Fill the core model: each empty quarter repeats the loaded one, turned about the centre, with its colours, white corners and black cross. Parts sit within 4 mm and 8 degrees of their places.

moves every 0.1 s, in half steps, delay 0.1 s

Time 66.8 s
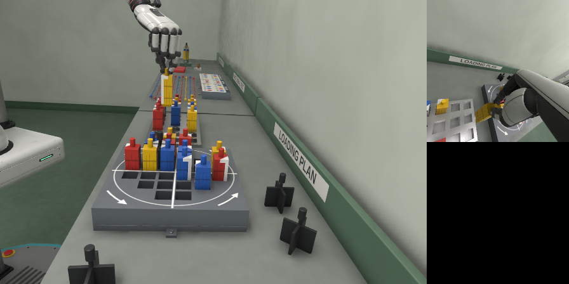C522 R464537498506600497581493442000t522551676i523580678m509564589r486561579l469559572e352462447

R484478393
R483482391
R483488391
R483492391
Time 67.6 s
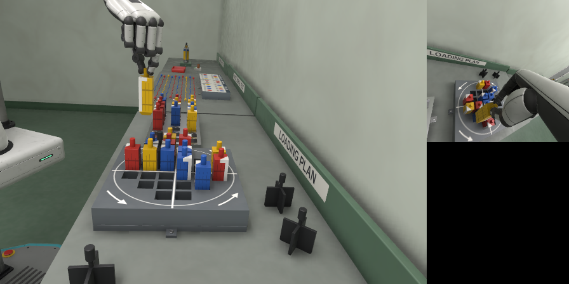C522 R456532451506600497582494443000t522551676i523580678m509564589r486561579l469559572e325463433

R486504393
R485512399
R489534423500500498500
R491554449
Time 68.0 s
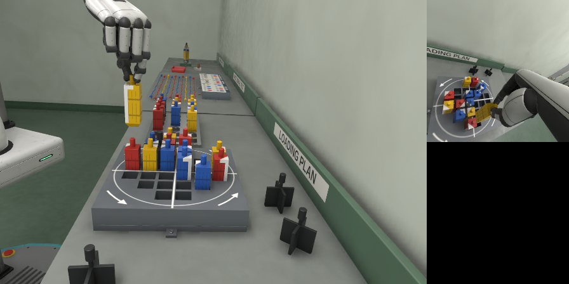C522 R453533428506600497582494443000t522551676i523580678m509564589r486561579l469559572e316465437

R496552474
R498538490
R500520498
hold
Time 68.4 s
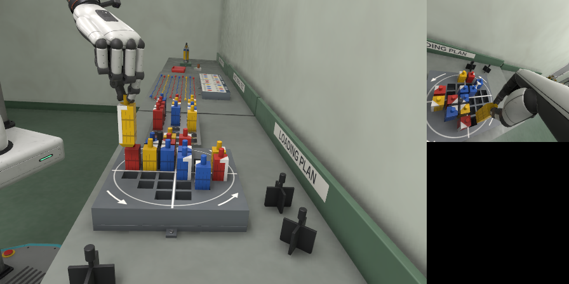C522 R452543421506600497582493443000t522551676i523580678m509564589r486561579l469559572e316465440

hold
R501514496
R503532493502502500500
R503550495504502499500
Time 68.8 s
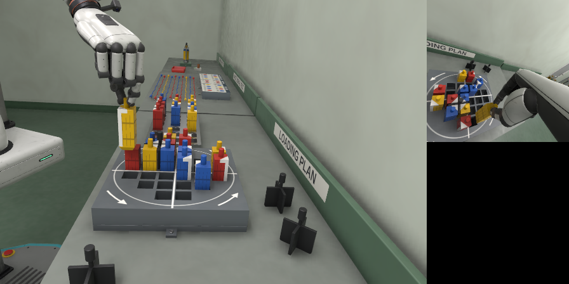C522 R452545421507600497582493443000t522551676i523580678m509564589r486561579l469559572e316465439

R502558498504500499500
R498560498
R498554498
R498540498
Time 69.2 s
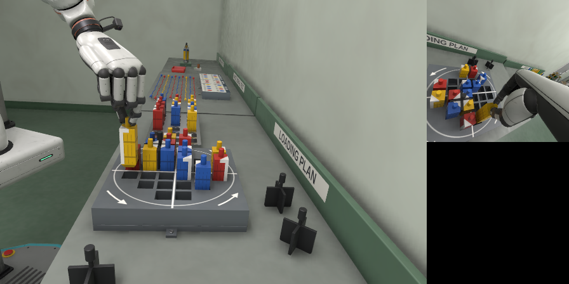C522 R452558420506600499581495442000t522551676i523580678m509564589r486561579l469559572e320464440

R498530500
R500524500
R498526498
R498530498
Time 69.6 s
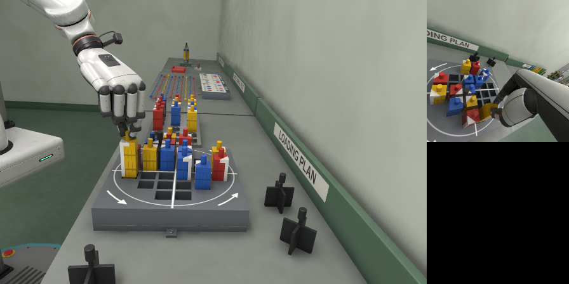C522 R452566420506600499581494442000t522551676i523580678m509564589r486561579l469559572e323463440

R500534498
R500532500
R498524500
R498510500t503516495i502485495
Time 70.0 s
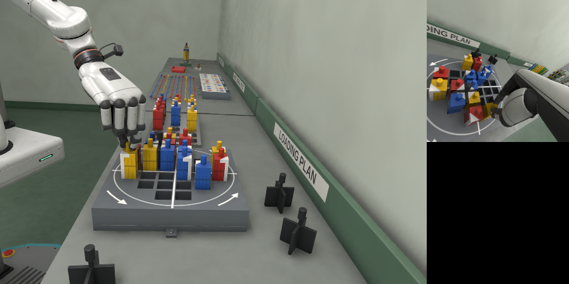C522 R452573420506600499581494442000t522551676i523580678m509564589r486561579l469559572e327462440

hold
R498502498
hold
Rt502512497i502488496
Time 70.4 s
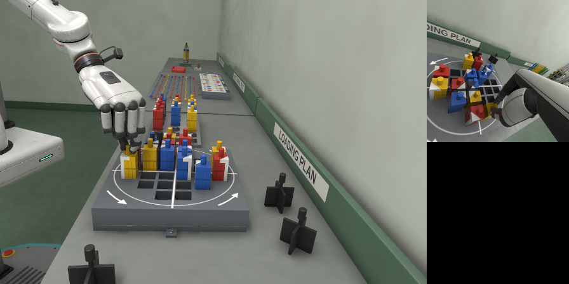C522 R452574420507600499581494442000t522551676i523581678m509564589r486561579l469559572e328462440

Rt501504499i501496499
R500500498t500499500i500501500
R500498498t500499500
R500496498t500498500i499502500
R500482502t500498500i499502500
R502468510t500495500i499507500m500499502r500499502l500499502
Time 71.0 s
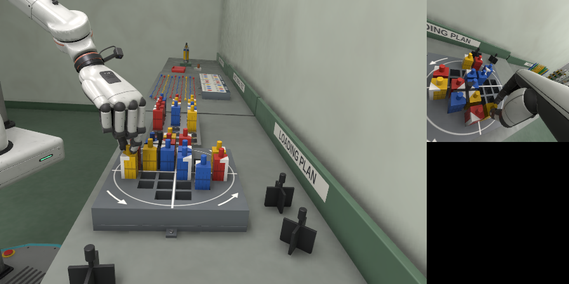C522 R452574420506600499581494442003t522548677i522583678m509564589r486561579l469559572e328462440

R508462537t500490500i499511500m500500506
R517466564t500490500i499511500m500499506r500497508l501497507
R525478587m499499510r500498506l501499504
R529490598m499499508l501498507
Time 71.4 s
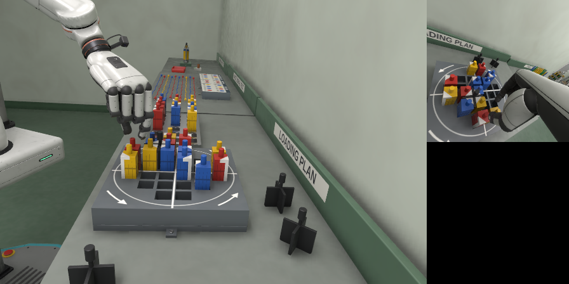C522 R455566430507600499581493442019t521538677i521594678m509562596r486558585l469557577e326462438

R530498604m500500507r500498505l501499506
R529500607l501499505
R529500607500498500500m500500503r500500503
R528500605r500501502l501500501
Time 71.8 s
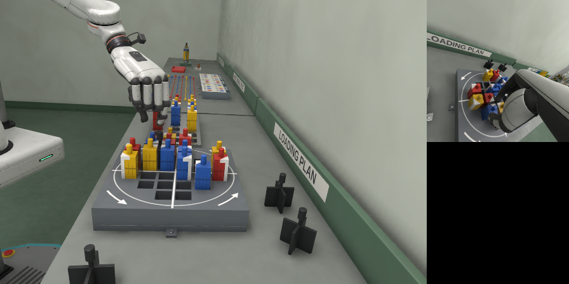C522 R461565450507600498581493442021t521537677i521597678m509562604r486556591l469556583e337461437

R530500604r500501502
R530500604r500500502
R528500605
R528500603502500500500r500500501
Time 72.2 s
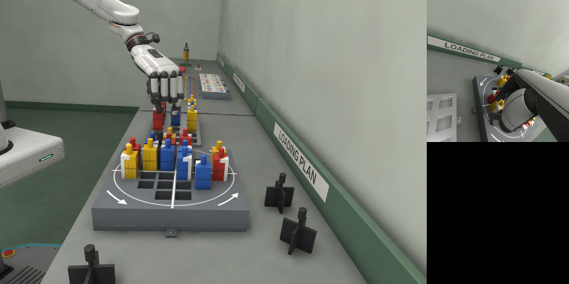C522 R469566477507600497581493442021t521537677i521597678m509561605r486557593l470555584e351461444

R528500603
R528500603
R530498602500498500500
R530498602
